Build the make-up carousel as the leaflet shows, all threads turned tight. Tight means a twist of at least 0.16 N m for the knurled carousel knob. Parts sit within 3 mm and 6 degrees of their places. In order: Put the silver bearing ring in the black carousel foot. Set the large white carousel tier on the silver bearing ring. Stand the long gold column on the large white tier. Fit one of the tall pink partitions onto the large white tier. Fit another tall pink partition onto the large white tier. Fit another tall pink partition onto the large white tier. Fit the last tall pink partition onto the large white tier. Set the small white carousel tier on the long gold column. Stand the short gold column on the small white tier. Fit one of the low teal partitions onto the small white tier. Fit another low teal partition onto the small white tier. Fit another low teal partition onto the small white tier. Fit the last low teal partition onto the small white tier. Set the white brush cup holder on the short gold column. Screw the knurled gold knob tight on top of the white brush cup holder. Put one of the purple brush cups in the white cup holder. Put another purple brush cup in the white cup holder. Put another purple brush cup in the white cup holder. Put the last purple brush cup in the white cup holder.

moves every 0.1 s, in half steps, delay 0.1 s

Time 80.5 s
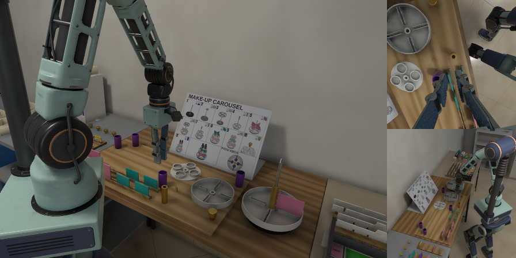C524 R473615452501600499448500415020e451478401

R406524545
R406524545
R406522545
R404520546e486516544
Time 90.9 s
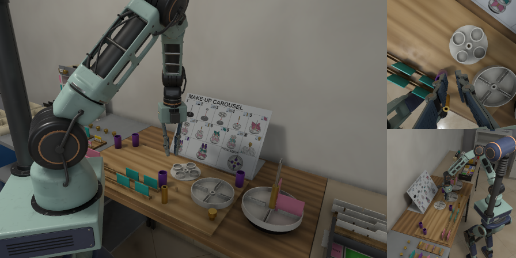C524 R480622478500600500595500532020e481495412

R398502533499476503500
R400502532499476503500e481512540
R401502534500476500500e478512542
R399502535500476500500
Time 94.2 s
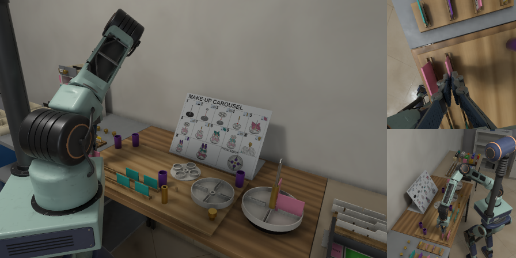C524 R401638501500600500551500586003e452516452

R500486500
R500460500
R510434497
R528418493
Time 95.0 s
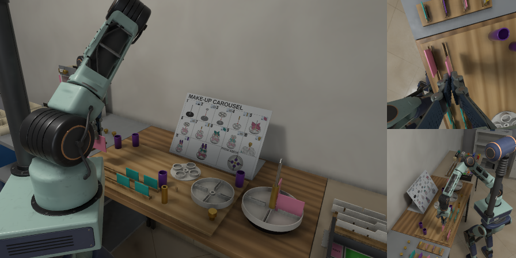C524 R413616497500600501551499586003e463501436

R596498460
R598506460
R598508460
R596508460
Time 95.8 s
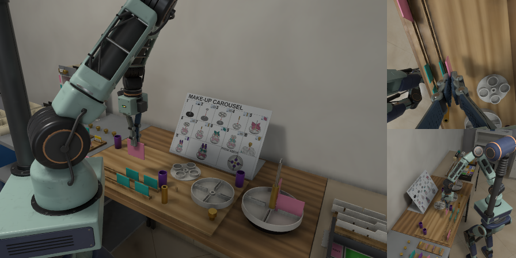C524 R456617480500600501551500586003e481495412

R598506460500502500500
R596506459
R598508460
R596508460
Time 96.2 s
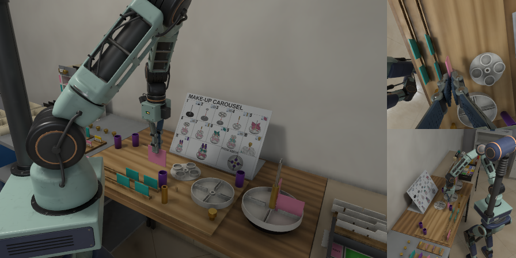C524 R477619471499600501552500585003e488495400

R596508460e531514454
R598506460
R598506460
R596508460
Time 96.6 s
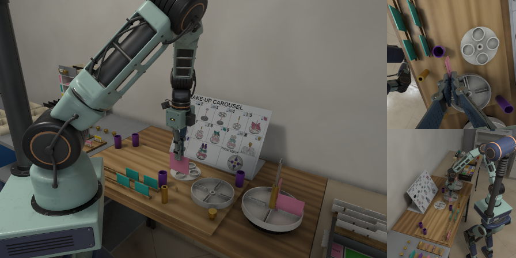C524 R499620463499600501552500585003e495499390

R599508461
R597508462
R598508464
R600508463
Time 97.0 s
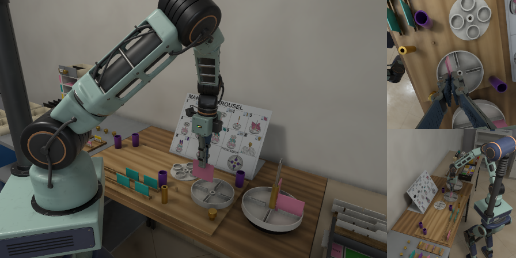C524 R520622455499600501552500586003e501504383

R599506466e531536472
R599506466
R599508466
R597508467
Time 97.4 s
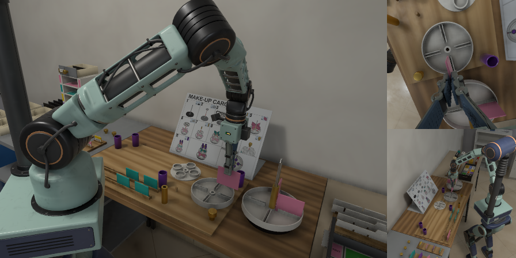C524 R542623447499600501552500585003e508513378

R586508472
R564506481
R537502489
R513500496
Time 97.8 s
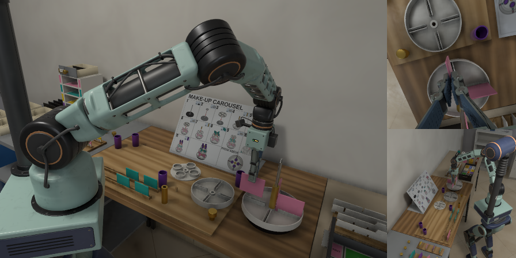C524 R559625442499600501552499585003e512519377

R502500499500500500500
hold
hold
hold
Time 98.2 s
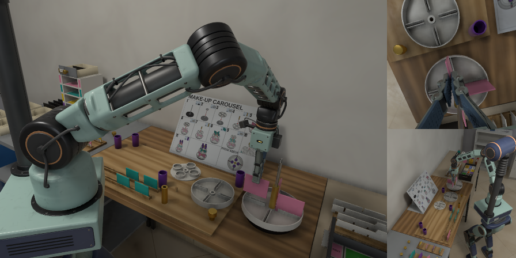C524 R560625441499600501552499585003e512519377

hold
R499500503
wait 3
R510504493
R516512488
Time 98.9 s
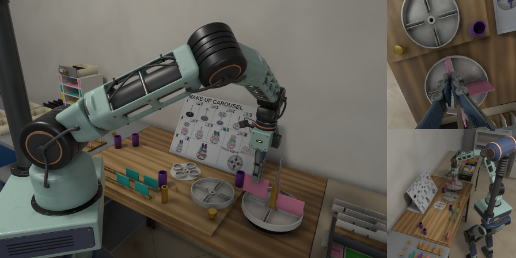C524 R560625442499600501552499586003e512520377

R513518489
R505520497
R499518503
R495516503
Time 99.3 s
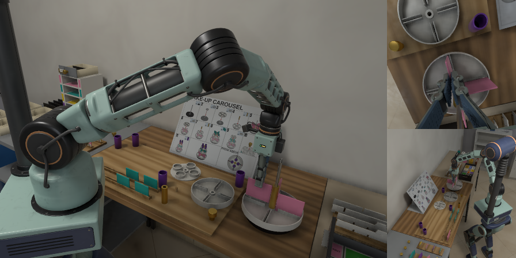C524 R562629440499600501552499585003e514522377

R498518501
R500520500
R502514499
hold
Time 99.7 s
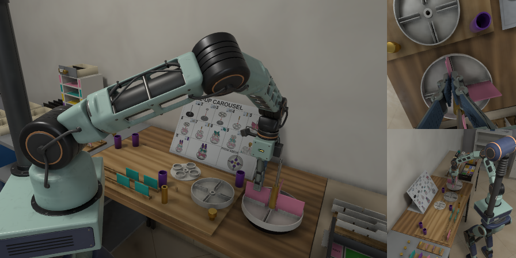C524 R562633440499600501552499585003e514524377

hold
R500502500500500500518
hold
hold
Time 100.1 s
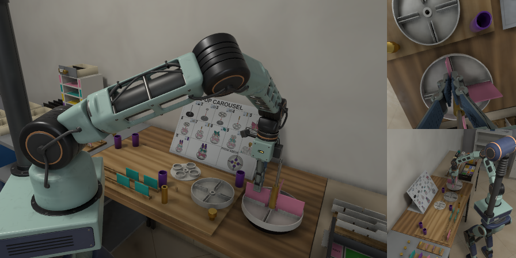C524 R562633440499600501552499585008e514524378

hold
hold
hold
R500486500
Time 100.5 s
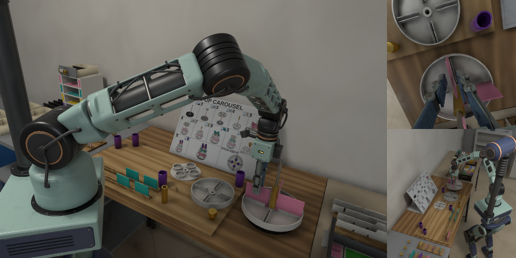C524 R562633440499600501552499585024e514524377

R502462499e494486492
R503448501500508500500e490480494
R505452502500518500500
R507456505500526500500
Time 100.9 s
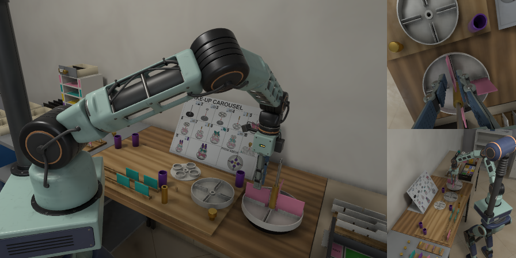C524 R562625440500600501556499583024e512520376

R509454505500532500500
R509452505500536500500
R512454506498538501500
R510460506498538501500
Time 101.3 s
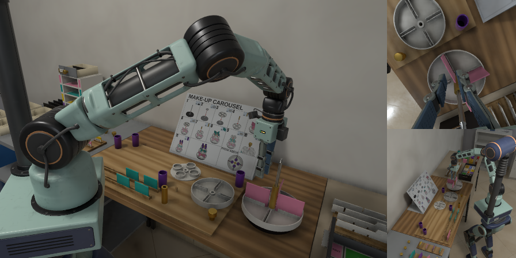C524 R564615441500600501574499567024e510515379

R509470509500536500500
R509482509499536498500
R508496512499536498500
R507508514500536500500
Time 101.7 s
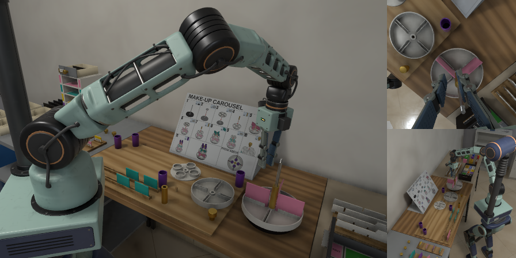C524 R566609443500600501590500544024e508513383

R507518514500536500500
R506530517500536500500
R505538520500536500500
R506542517500536500500e511524519
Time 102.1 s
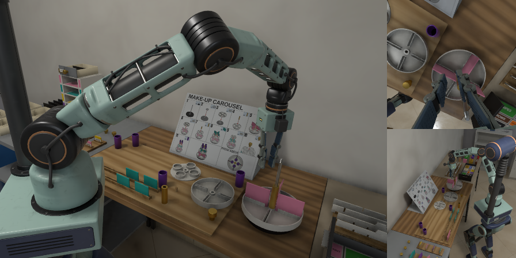C524 R568614447500600501599500517024e510516388

R509538514499536498500e510524517
R511534510499536498500
R516526506500536500500
R521518499500536500500
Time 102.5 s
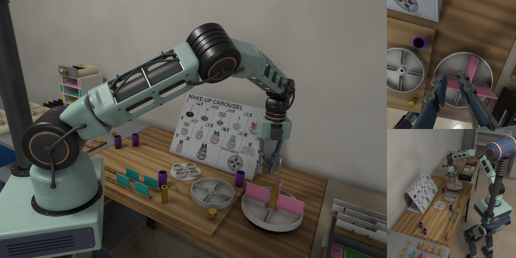C524 R570622450500600500599500489024e512522392

R525510492501536497500
R528502489501536497500
R534494484500536500500
R533490482500532500500
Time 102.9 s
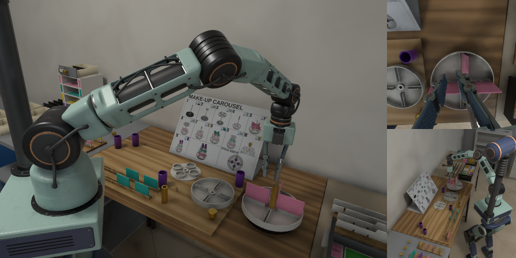C524 R575624448500600500593500462024e513525394

R526492485500524500500
R515494490500514500500
hold
hold
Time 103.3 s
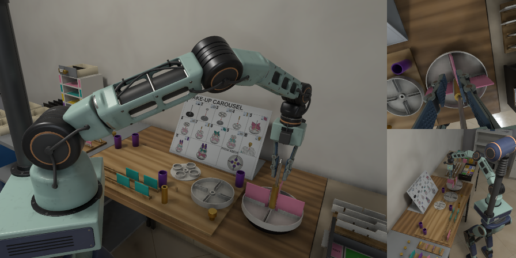C524 R581622445500600500585500448024e514526394

hold
R503516501
R504532503500502500500
R504536503
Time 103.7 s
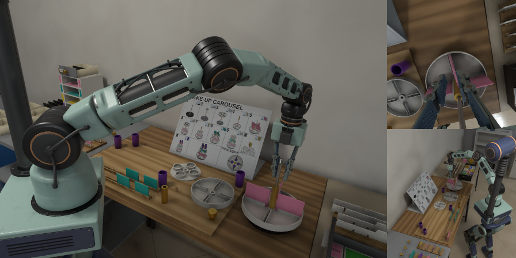C524 R581624445500600500585500448024e515528395

R503530501
R500526500
R500522500
R500514500
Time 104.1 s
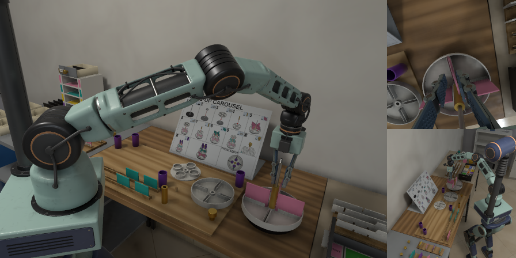C524 R581631446500600500585500447024e516531396

hold
hold
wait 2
R500500500500500500476
hold
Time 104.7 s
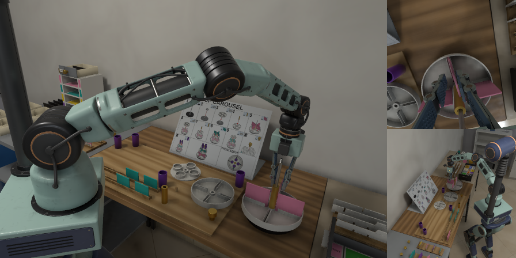C524 R581632446500600500585500447024e516531396

hold
hold
hold
hold
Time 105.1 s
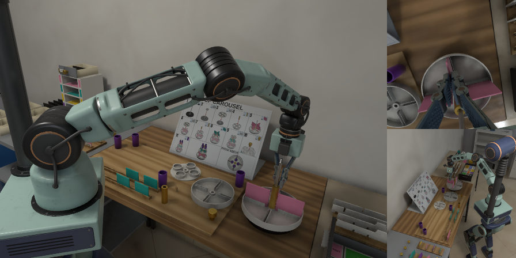C524 R581632446500600500585500447003e516531396

hold
R500496500
R500492500
hold
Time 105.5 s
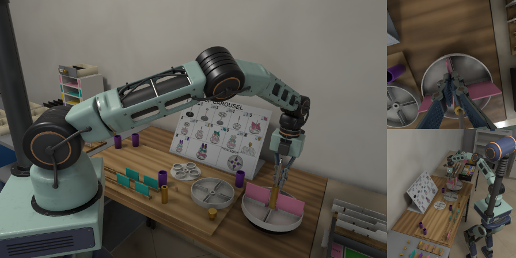C524 R581632446500600500585500447003e516531396

hold
R500504500
R500506500
hold
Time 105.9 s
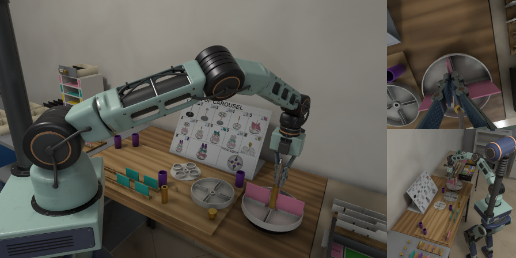C524 R581632446500600500585500447003e516531396

hold
hold
R500500500500500500518
hold
hold
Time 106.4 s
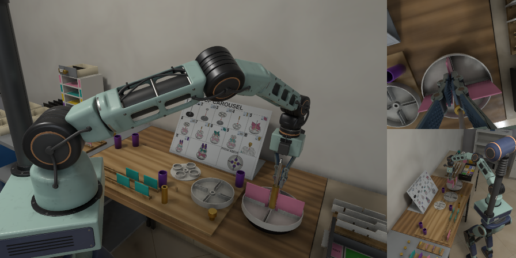C524 R581632446500600500585500447007e516531396

hold
hold
hold
R500488500
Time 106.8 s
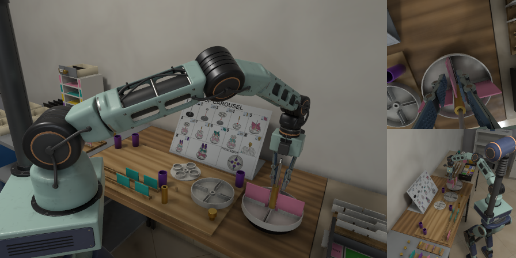C524 R581632446500600500585500447024e516531396

R500468500
R500456500
R500456500
R500468500
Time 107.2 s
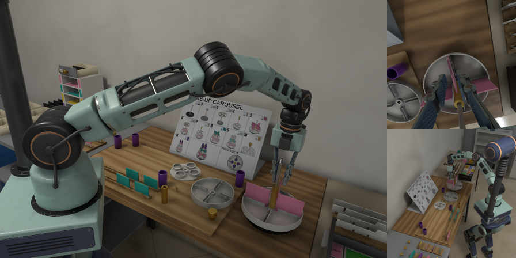C524 R581625445500600500585500447024e514527395

R500486500
hold
hold
hold
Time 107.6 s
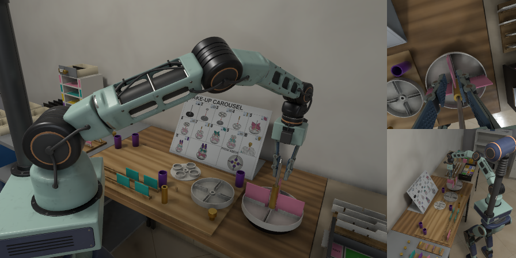C524 R581622446500600500585500447024e514527395

hold
hold
hold
hold
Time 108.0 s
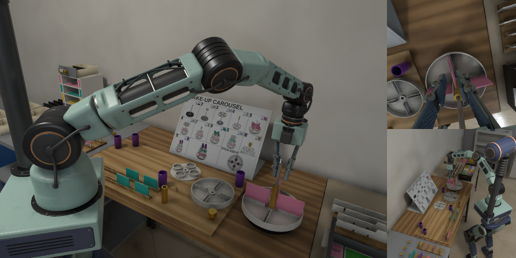C524 R581622446500600500585500447024e514527395

hold
hold
hold
R501500497500510500500
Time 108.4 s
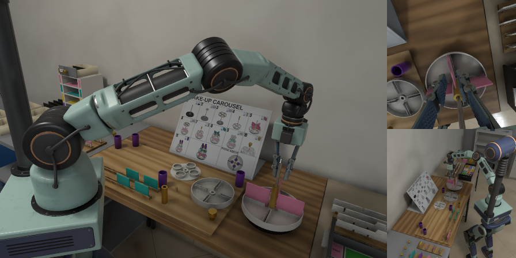C524 R581622446500600500585500447024e514527395

R503502492500520500500
R503502488500528500500
R504502485500534500500
R503502483499538498500e500496491
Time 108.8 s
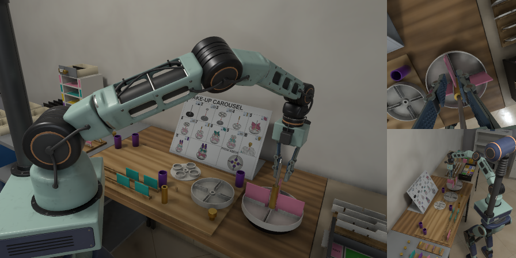C524 R582622444500600500575500434024e514526395

R503504483499538498500e500496491
R504502485500538500500
R504500485500536500500
R504498485500536500500
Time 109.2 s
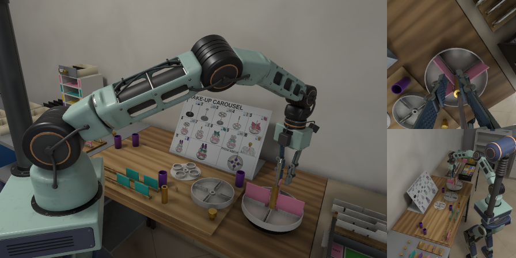C524 R583623440500600500553500415024e513525394

R504496485500538500500
R506494484500538500500
R507494486500536500500
R507496486500536500500
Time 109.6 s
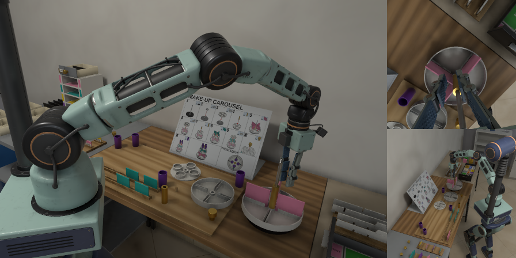C524 R584622437500600500527500404024e513524393

R504496485500536500500
R504498485499536498500
R503498483499536498500
R504500485500538500500
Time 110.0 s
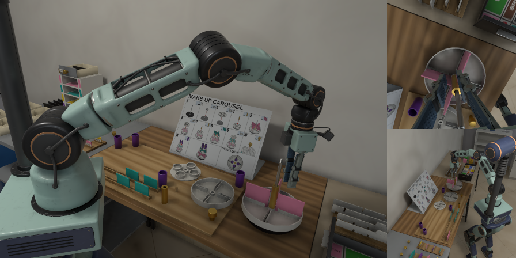C524 R585621433500600500500500400024e512522393

R504500485500538500500
R502502486500536500500
R501502484500536500500
R501504484502536499500
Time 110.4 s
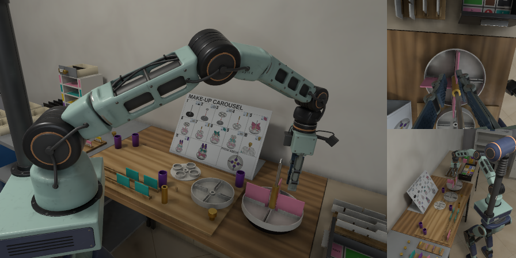C524 R585622430500600500472500404024e512522393

R501504484499534498500
R500502487500528500500
R500502491500520500500
R502502495500510500500
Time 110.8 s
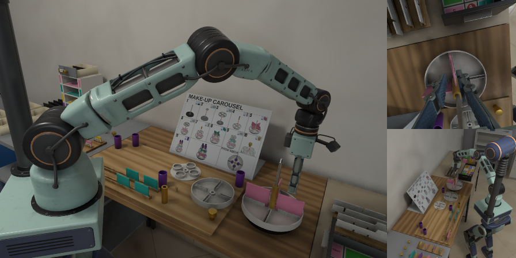C524 R586622427500600500450500414024e511520393

R500500500
hold
hold
R480500481500500500496
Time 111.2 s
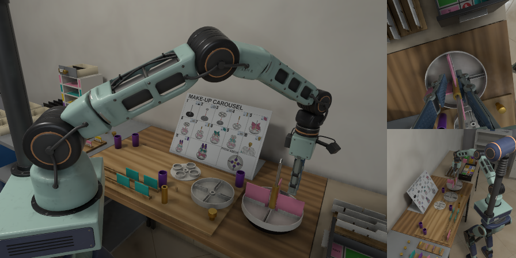C524 R586622427500600500448500415024e511520393

R455502462e476450465
R424500457e461432461
R406500470e449426471
R395500495
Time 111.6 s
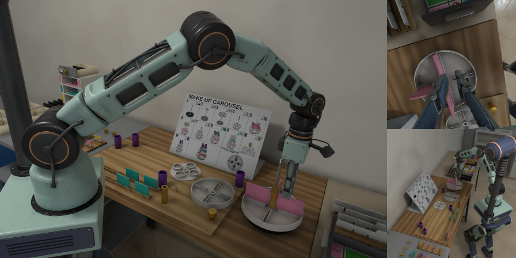C524 R574623419500600500448500415020e503507386

R392500521
R393502536
R396500541
R398500542
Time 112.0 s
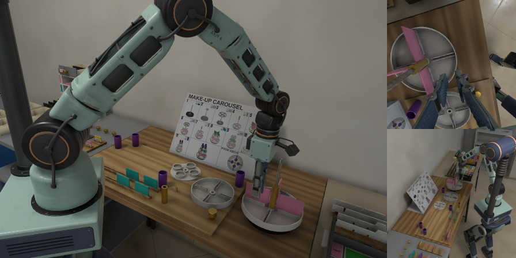C524 R551623424501600500448500415020e491495389

R396500543
R396500543
R398500542
R398502542
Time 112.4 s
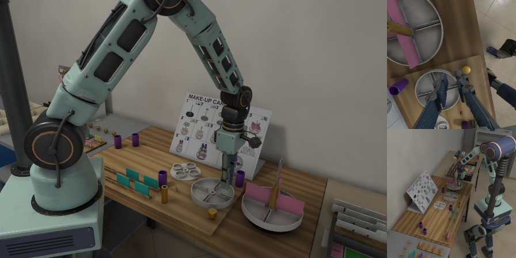C524 R528623433501600499448500415020e480488394

R398502542501498502500e460480515
R399500544e462482514
R396500543
R396500543
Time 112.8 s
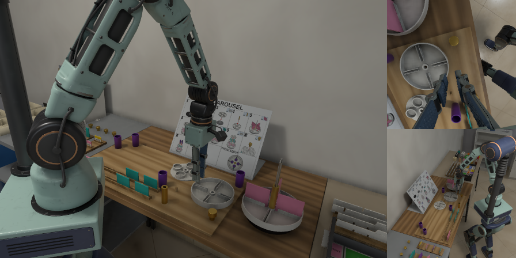C524 R505623442501600500448500414020e471484399

R398500542
R398502542
R399502544
R399500544
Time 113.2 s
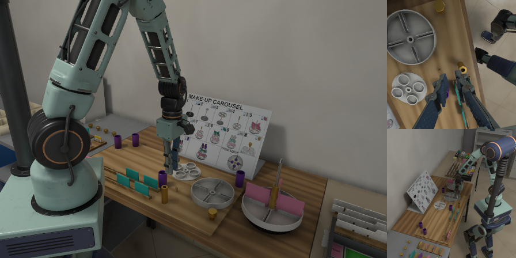C524 R482623451500600499448500414020e462482404

R398500542
R396502543
R398502542
R396500543
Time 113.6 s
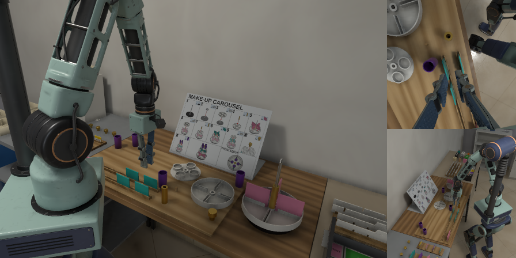C524 R459623460500600499448500414020e453482411

R398500542
R399502544e473510535
R397502545e473512535
R398502542e469514537
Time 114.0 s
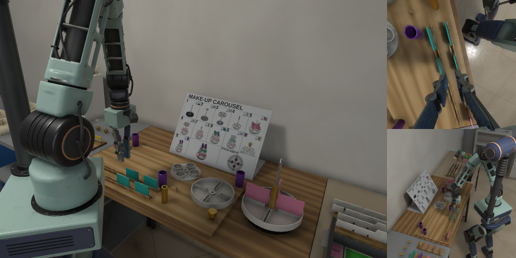C524 R437624469500600499448499415020e446484419

R398500542e465516539
R397502545e463520542
R399504548503500501500e461524543
R405508552
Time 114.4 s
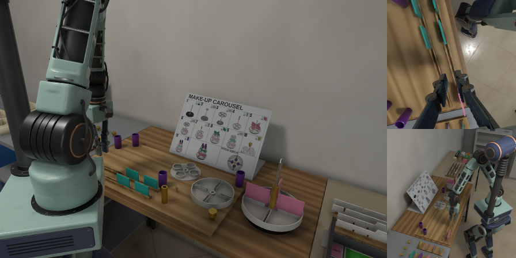C524 R414624479500600499448499414020e438489428

R409508555
R429508545
R451506532
R475504517
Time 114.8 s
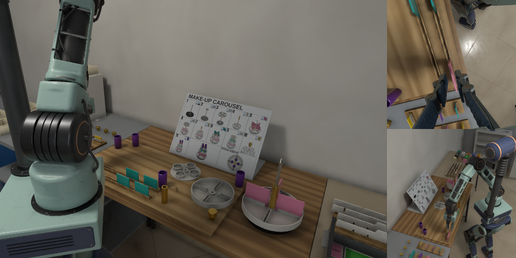C524 R396626489500600499448500414020e430495436

hold
hold
hold
hold
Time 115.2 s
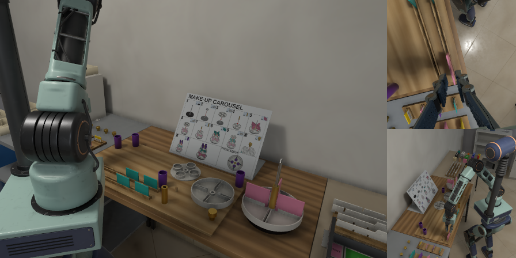C524 R394626490500600500448500415020e430496437

R504526498
R505552497
R504560498
R502548499e478522519
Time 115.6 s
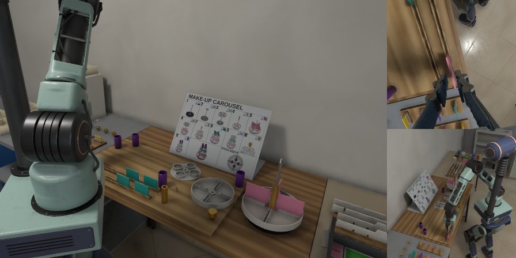C524 R395633490500600500448500415020e428500441

R502528499
hold
hold
hold
